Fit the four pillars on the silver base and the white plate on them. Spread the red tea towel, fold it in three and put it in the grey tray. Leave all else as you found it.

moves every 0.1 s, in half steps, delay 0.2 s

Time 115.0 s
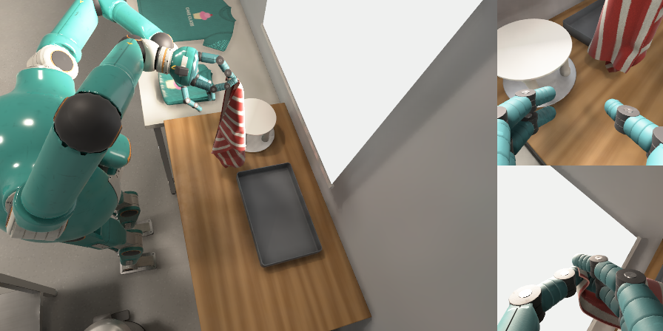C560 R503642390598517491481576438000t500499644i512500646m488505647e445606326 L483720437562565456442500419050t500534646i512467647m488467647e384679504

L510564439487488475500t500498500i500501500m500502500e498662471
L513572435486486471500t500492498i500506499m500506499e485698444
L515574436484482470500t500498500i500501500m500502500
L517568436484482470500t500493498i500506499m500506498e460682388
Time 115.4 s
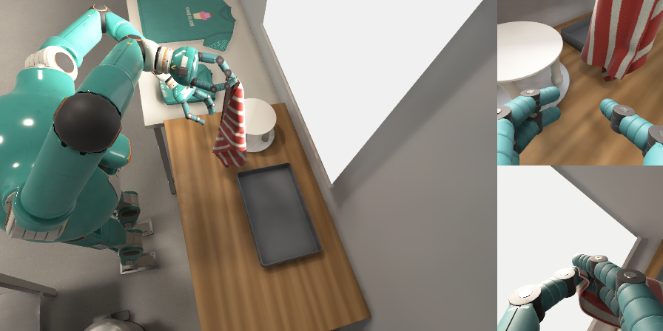C560 R503642390598517491481576438000t500499644i512500646m488505647e445606326 L485731426573552455447501415040t500529646i512471647m488472647e385701501

L518560440487486475500t500502501i500500501m500499500e453660368
L524542450493490484500e476610387
L531526457e508564420
L533510466e527534448
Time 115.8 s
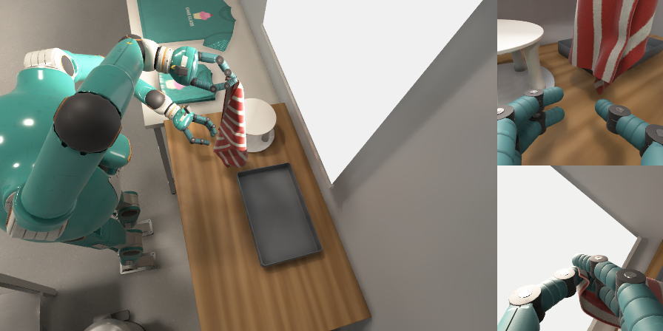C560 R503642390598517491481576438000t500499644i512500646m488505647e445606326 L489745413586531459457500409031t500524644i512475646m488476646e377739479

L533506470500500500500e529524459
L520502480
hold
hold
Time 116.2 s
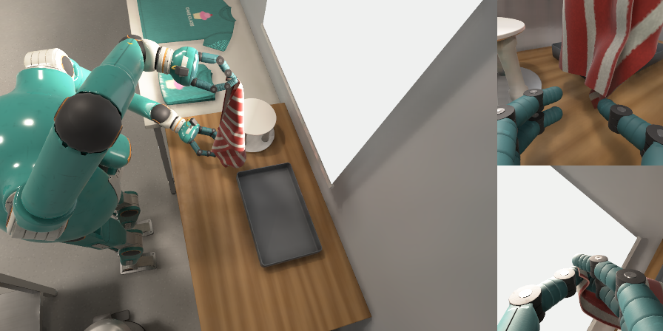C560 R504642390598517491481576438000t500499644i512500646m488505647e446606326 L495749405588528461460500409036t500527646i512474647m488474646e381749465

hold
hold
hold
hold
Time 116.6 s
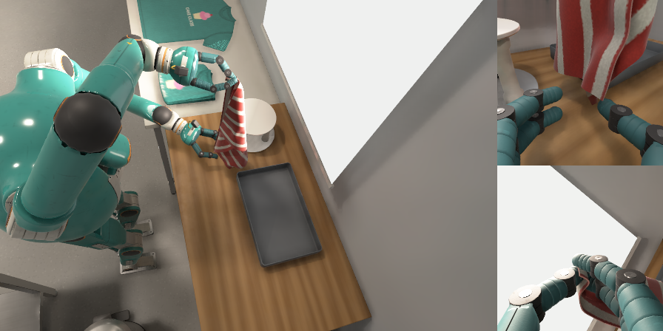C560 R503642390598517491481576438000t500499644i512500646m488505647e445606326 L496749404588528461459500409036t500527646i512474647m488474646e382750464

hold
hold
hold
hold
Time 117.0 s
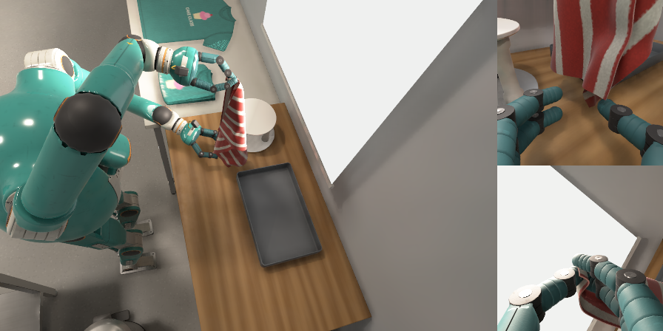C560 R503642390598517491481576438000t500499644i512500646m488505647e445606326 L496749404588528461459500409036t500527646i512474647m488474646e382750464

hold
hold
L502490502
L504478503e505502495
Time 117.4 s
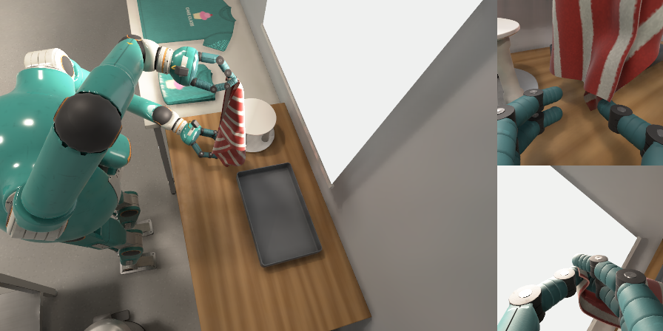C560 R503642390598517491481576438000t500499644i512500646m488505647e445606326 L496749404588528461459500409036t500527646i512474647m488474646e382750464

L504470503500500498500e503508484
L502468500e504512480
L500470500e506508483
L500474498t500495500i500505499m500504500e507506485
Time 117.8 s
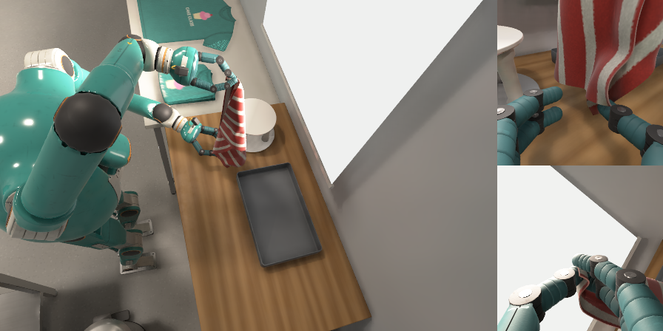C560 R503642390598517491481576438000t500499644i512500646m488505647e445606326 L497745404588527461459500409036t500527646i512474647m488474646e383750463

L500482498i500506499e504502491
L498496498t500495500i500506500m500505500
L498500498t500495500i500505500m500505500
L499502496t500495500i500505500m500504500
